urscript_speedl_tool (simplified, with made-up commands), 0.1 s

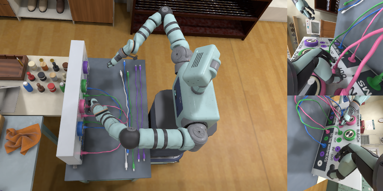R -70 1161 773, -46 82 34, -59 0 -81, 14, tips 14 21 91, 14 59 91, 5 36 62. L -184 1217 483, -57 82 -3, 5 0 -100, 13, tips 14 -22 90, 14 -57 92, 5 -37 62. Base. Camera 1382, 11 90 43, 99 -12 0

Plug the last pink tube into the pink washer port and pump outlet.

right: speedl(in_tool([0.000, 0.000, 0.000, 0.00, 0.00, 0.00]), a=5)
right: rq_move(210)
right: set_thumb([0.000, 0.000, 0.000])
right: set_index([0.000, 0.000, 0.000])
right: set_middle([0.000, 0.000, 0.000])
left: speedl(in_tool([0.004, 0.002, -0.003, 0.00, 0.00, 0.00]), a=5)
left: rq_move(216)
left: set_thumb([0.000, 0.000, 0.000])
left: set_index([0.000, 0.000, 0.000])
left: set_middle([0.000, 0.000, 0.000])
set_base([0.000, 0.000, 0.00])
